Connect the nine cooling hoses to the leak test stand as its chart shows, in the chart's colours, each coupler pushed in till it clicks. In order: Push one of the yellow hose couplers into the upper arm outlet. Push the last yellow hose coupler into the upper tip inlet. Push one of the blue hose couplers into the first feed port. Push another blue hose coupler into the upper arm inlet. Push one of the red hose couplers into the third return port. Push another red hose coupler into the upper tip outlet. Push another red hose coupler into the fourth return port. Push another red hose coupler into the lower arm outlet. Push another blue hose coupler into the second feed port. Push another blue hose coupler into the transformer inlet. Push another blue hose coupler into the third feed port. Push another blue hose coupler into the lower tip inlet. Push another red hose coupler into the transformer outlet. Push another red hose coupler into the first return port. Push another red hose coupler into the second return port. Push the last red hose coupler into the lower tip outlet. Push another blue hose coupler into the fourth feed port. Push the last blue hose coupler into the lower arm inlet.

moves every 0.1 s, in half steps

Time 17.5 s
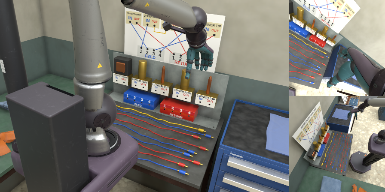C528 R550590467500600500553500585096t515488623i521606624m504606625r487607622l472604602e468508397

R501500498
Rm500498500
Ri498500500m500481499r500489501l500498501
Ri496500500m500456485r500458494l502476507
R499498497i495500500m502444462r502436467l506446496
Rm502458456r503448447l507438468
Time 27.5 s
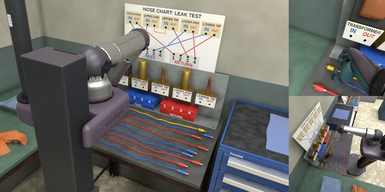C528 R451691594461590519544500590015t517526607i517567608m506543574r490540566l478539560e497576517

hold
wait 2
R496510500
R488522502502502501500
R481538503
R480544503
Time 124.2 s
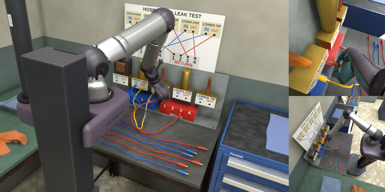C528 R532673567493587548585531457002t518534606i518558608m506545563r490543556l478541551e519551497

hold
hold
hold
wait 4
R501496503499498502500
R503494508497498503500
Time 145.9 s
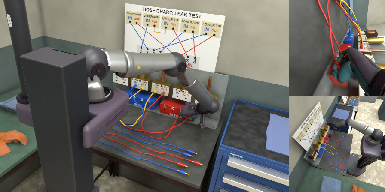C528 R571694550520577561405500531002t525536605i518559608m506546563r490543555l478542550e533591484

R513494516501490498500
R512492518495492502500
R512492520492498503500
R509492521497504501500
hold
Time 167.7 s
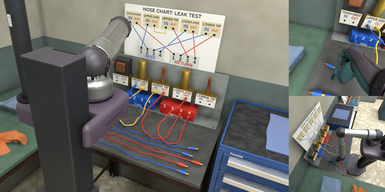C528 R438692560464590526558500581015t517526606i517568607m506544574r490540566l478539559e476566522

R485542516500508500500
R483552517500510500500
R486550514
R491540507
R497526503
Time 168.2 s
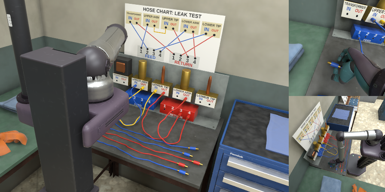C528 R435701563466590527562500578015t517526606i517568607m506544574r490540566l478539559e472575524

hold
R501504498
hold
hold
Rt500505500i500496500
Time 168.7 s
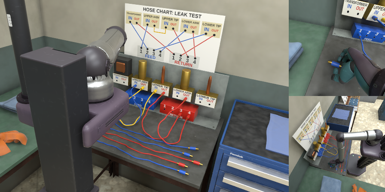C528 R435703563466590527562500578015t517526606i517568607m506544574r490540566l478539559e471577524

hold
Ri501495500
Ri501495500
Rt500501500
Rt500501500i500495500
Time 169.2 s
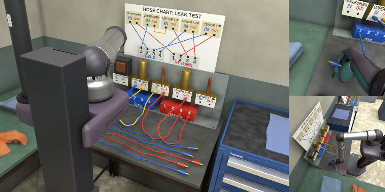C528 R435703563466590527562500578006t518531606i518562607m506544574r490540566l478539559e471577524

Rt500502500i500495500
Rt500502499i500497499
Rt501511495i502490495m500500497r500500498l501500498
Rt502518490i503484490r500500497
Rt503520489i504482489m500500497l501501497
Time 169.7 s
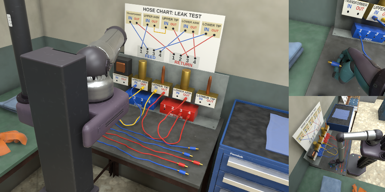C528 R435703563466590527562500578003t517533606i519558607m506544572r490540564l479539558e471577524

Rm500500497r500500497
Rm500500497r500500497l501500498
Rm500500497l500500498
Rm500500497r500500497l500500498
hold
Rm500500497r500501497l500501498
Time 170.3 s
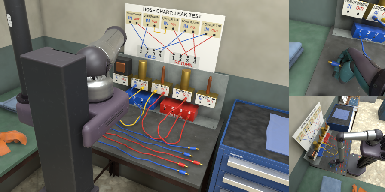C528 R435703563466590527562500578002t518534606i518558607m507544566r490540559l479540553e471577524

hold
Rt502518489m500500497r500501498l500501498
hold
Rm500501498r499501498l500501499
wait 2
R509476495500504500500
R519452490500508500500
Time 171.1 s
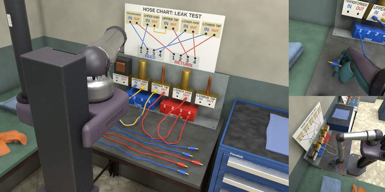C528 R435703563466590527563500578002t518534606i518558607m507545563r490542556l478542551e471576524

R533416483499514502500
R541392478499518502500
R549372474499522504500
R552364471499524504500
R556362473499528504500
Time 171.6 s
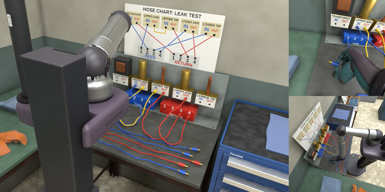C528 R442685560468590530570501571002t518534606i518558607m507545563r490542556l478542551e477557521

R558366478499532504500
R562390490499540504500
R561416505498546506500
R558448516496550505500e512454475
R554470526496552505500
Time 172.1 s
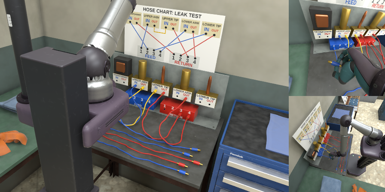C528 R454663559474589538587505549002t518534606i518558607m507545563r490542556l478542551e481538513

R553484529496552505500
R552492531498552506500
R553496529498552506500
R554498528497552507500
R554498526497552507500
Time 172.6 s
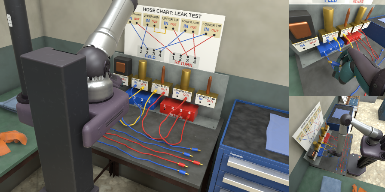C528 R465661565485589543598509516002t518534606i518558607m507545563r490542556l478542551e482538512

R557498525497552507500
R558500521496552505500
R558500521496552505500
R558506521496552505500
R560516522498552506500
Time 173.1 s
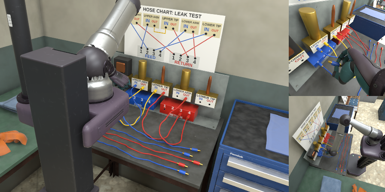C528 R476661570497590544597513481002t518534606i518558607m507545563r490542556l478542551e485541513

R561542526498550506500
R557570529498544506500
R546602531499532504500t501518490i504482489r500501500
R532624528
R520628525
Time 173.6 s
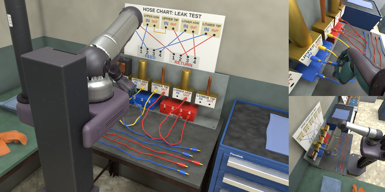C528 R487675576505590542588515456002t516534606i518558607m507545563r490543556l478542551e487557518

R515618521
R512594518
R508570512
R506548507
R503530503
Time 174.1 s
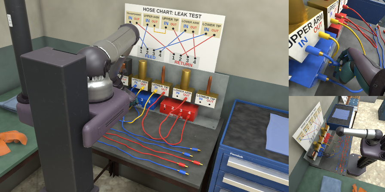C528 R489694579506590543588515455002t516534606i518558608m507545563r490543556l478542551e485574521

R504518501
R502508501
hold
hold
hold
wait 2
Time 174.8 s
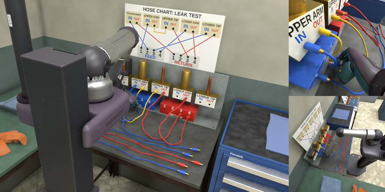C528 R489696580506590543588515455002t515534606i518558608m507545563r490543556l478542551e485576521

R503496503504506500500
R505494509508510497500
R505494510508510497500
R505496509
R505498509503504499500
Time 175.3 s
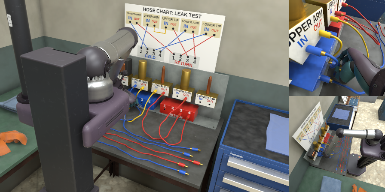C528 R490695582509589545586516452002t515534606i518558608m507545563r490543556l478542551e484577521

R506498507
R505498509
R503498508
R503498508
R505498509
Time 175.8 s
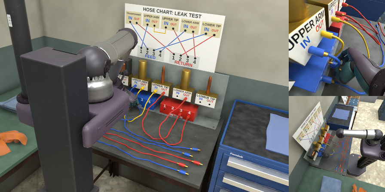C528 R490695583510589545586516451002t515535606i518558608m507545563r490543556l478542551e483578521

R505498509
hold
hold
hold
R502496501
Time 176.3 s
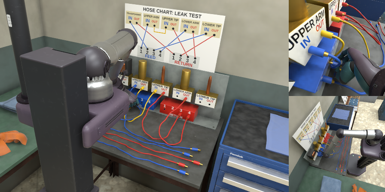C528 R491696583510589545586516451002t514535605i518558608m507545563r490543556l478542551e483578521

R498496495
R495496490
R494496487
R494498487
hold
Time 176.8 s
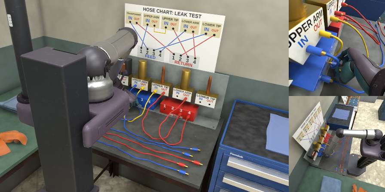C528 R490695582510588546586516451002t515534606i518558608m507545563r490543556l478542551e483577521

Rt505518490i504482488
hold
hold
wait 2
R503500497
hold
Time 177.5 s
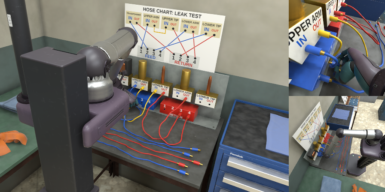C528 R489695581510589546586516451002t517534606i518558607m507545563r490543556l478542551e483577521

R505502498
R506500502
R505500504
R506498507
R504500506
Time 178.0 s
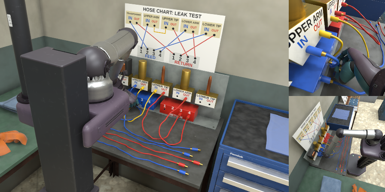C528 R490696582510589546586516451002t516534606i518558607m507545563r490543556l478542551e484577521

R506498507
R503498508
R503494508
R503494508
hold
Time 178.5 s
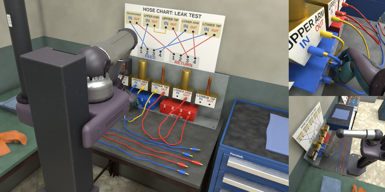C528 R491696583510589545586516451002t516534606i518558607m507545563r490543556l478542551e483578521

hold
R503496508
hold
R503496503
R500496496
R497494490
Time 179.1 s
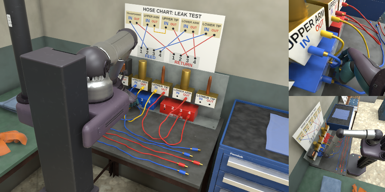C528 R490696583510589545586516451002t516534606i518558607m507545563r490543556l478542551e483578521

R494496487
R495496485
R496498488
hold
hold
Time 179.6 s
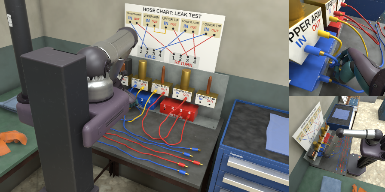C528 R490695581510589546586516451002t517534606i518558607m507545563r490543556l478542551e484577521

hold
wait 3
R501502498
R502506501501498498500
R503506503
R503504503
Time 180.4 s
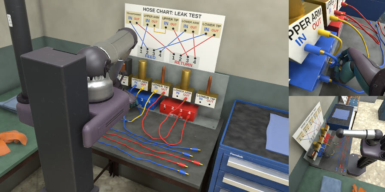C528 R490696581510588546586515452002t517534606i518558607m507545563r490543556l478542551e483577522

R504500506
R504500506
R506498507
R506498507
R506498507
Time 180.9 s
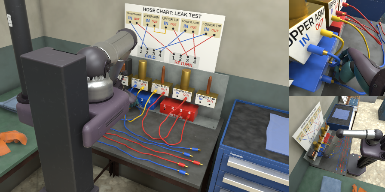C528 R490696583510588546586515452002t517534606i518558607m507545563r490543556l478542551e483578522

R504496506
R504496506
hold
hold
hold
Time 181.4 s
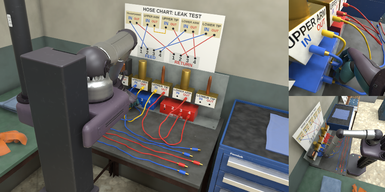C528 R491696583510588546586515452002t516534606i518558607m507545563r490543556l478542551e483579521

hold
R502496505503502499500t504522486i505479486
R504496512508504497500t504524484i505477484
R506494517516506493500t505524484
R509494521519506490500t505524484
R508492523521506489500
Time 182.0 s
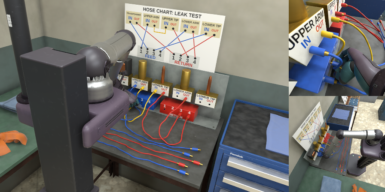C528 R491696585514585551585515450002t515535605i518559608m507545563r490543556l478542551e481580522

R509494521519506490500
R508492523516506491500
R509490521509504495500
R512490520503502499500
R512490518497500503500
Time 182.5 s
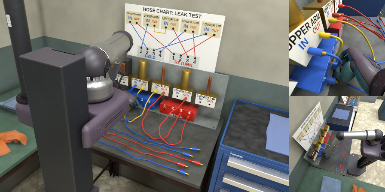C528 R491696585519581555584515448001t513536605i518559608m507545563r490543556l478542551e479581522

R512490518494500504500
R512490518494498504500
R512490520494498504500
R514490519494498504500
R514490519494498504500
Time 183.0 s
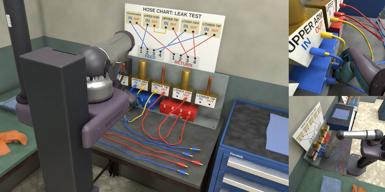C528 R491696585516585551584516448001t513536605i518559608m507545563r490543556l478542551e480581522

hold
R512490518497498501500
hold
R512492518500500500500
hold
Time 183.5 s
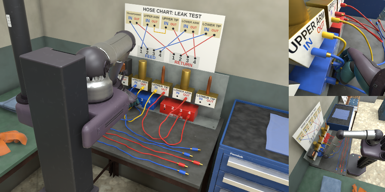C528 R492696585514586549584516448001t512536605i518559608m507545563r490543556l478542551e481581522

hold
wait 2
R512492518500500500500
R513490520495500502500
hold
R512490520495504502500
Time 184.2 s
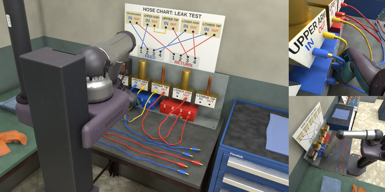C528 R492696585514587547584516447001t512536605i518559608m507545563r490543556l478542551e482581522

R510492519500506500500
R509494521508506497500
R512498520513500494500
R514498519511494494500
R517496517508488497500
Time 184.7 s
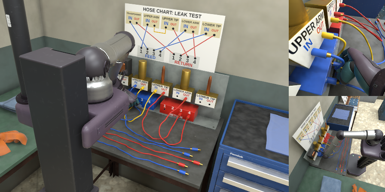C528 R492696586516585550583516447001t512536605i518559608m507545563r490543556l478542551e481582522

R517494517497488501500
R517490517492492503500
R514492519494498504500
R512492520497504501500
hold
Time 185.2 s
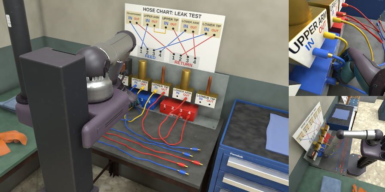C528 R492696586513587548585516449001t511536605i518559608m507545563r490543556l478542551e482581522

hold
hold
R512492520503500499500
hold
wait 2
R504496501500498500500t509522487
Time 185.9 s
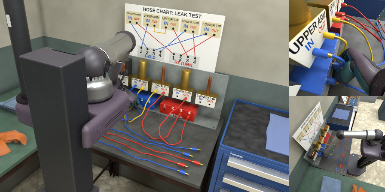C528 R492696586514586548584516448001t511536605i518559608m507545563r490543556l478542551e482581522

R506494502501496498500t508514494i503485491m500499504r500499502l500500501
R504494500t506500501i500500498m500500507r500498507l501498505
R501494496503494499500t505491502i499508499m500499510r500498508
R501494496t505490503i499509500
R499496491t504490502i499509500m500500505r500500504l500499503
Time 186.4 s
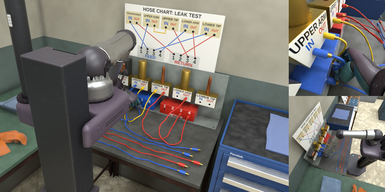C528 R492695586514586549585515450007t516531606i518563607m507544571r490540563l479540556e482579522

R494496483505494498500t503492501i500503501l500499503
R488498476510492495500t502494499l500500502
R485500468514490493500l500500502
R485502466514490493500t499498499i500499500
R489500474511494494500t498501500
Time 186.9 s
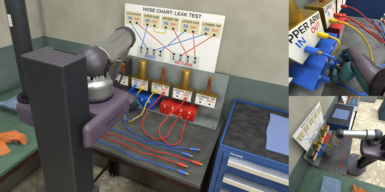C528 R490695582513582555588516455019t519522606i518568608m507544574r490541566l478539559e481576522

Rt498503500
Rt499503500
Rr500499500
hold
Rt500501500
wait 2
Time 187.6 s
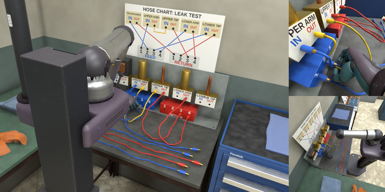C528 R489695580514581558589515457015t518526606i518568608m507544574r490540566l478539560e479575522

R503504499t500510500i501490500
R503510499499500502500t500503499i500496498r500501500l501500499
R503510499t500503500i500496500l501500500
R503506499t500500501i500496500
Rt500501501i500496501
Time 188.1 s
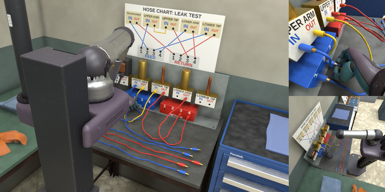C528 R489697580513581557589516457006t517531607i518560608m507544574r490540566l479539560e480577522

Rt500502500i500496500
Rt500504500i500498500
Rt500504500
Rt500505497i501494497m500500499r500500499l500500499
Rt500502500i500499500m499500500r500500501l499500500
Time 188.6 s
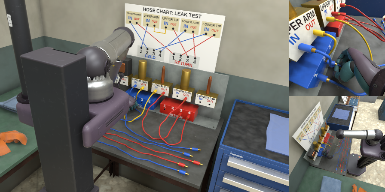C528 R489697580513581557589516457000t518536606i519556607m507544574r490540565l479539559e480577522

Rt501502498i501496498m500500499r500500499l500500499
Rt501506497i501493497m500500497r500500497l500500497
Rt501507496
Rt500505498i501494498m500500497r500500497l501501497
R500498500t500503499i500497499m500500497r500500497l501501498
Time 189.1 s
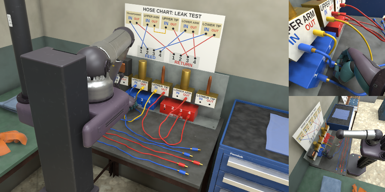C528 R489697580513581557589516457000t518537606i519555607m507544570r490540562l479540556e480577522

R504494506t500502499m500500497l501501498
R507490514t500502499i500498499m500500497r500501497l500500498
R510490519t500501499r500501499l500500499
R511490521i500498500m499500500r500501500
Rt501501500i500498500m500500502r500500502l500500502
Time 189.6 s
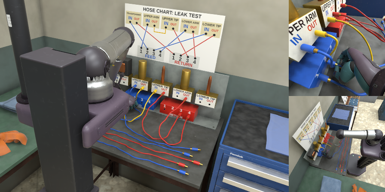C528 R489696581513581557589516457000t517536605i519555607m506544567r490541560l479540554e480577522

R513492522m500500503
R512492520i500499500r500500503l500499502
Rt501501500m500500502l500499502
R510490517m500500502r500500502
R508490518i500498500
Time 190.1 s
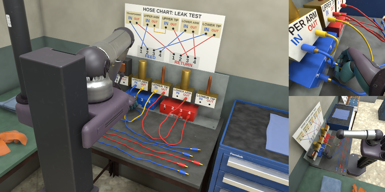C528 R489696581513581557589516457000t517536606i519556607m507544571r490541563l478539557e480577522

R510488517t501502500i501497500
Rm500500499r500500499l501501499
R513490516m500500498r500500498l501501498
R516494515m500500497
R513496516
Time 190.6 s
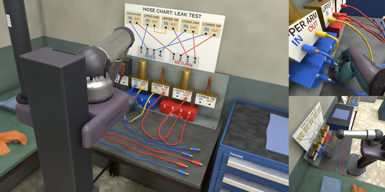C528 R490696581513581557589516457000t517536606i519556607m507544569r490541561l479540555e480577522

R510498517i500497500
hold
R510494517
Rm500500501
hold
Rl500500501
Rt501502500r500500501
Rm500500501
Ri500498501
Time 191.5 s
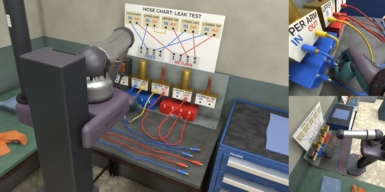C528 R490696582513581557589516457000t517536606i519555607m507544569r490541562l479540556e480577522

hold
Rt501501500
R512494520
R512492520497500501500m500500501r500500501
R513490520495500502500i500499501l500499501
R511490521495502502500m500500502
R511492521497504501500r500500501
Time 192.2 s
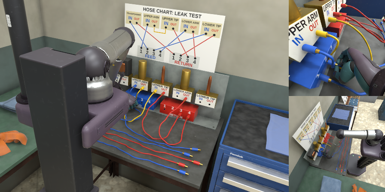C528 R490696581513583555588516456000t517535606i519555607m507544570r491541562l479540557e481577522

R511494521505506498500l500500501
R511498521510504495500
R513498520513496494500
R516498519510490495500
R516494519503488499500i500498500
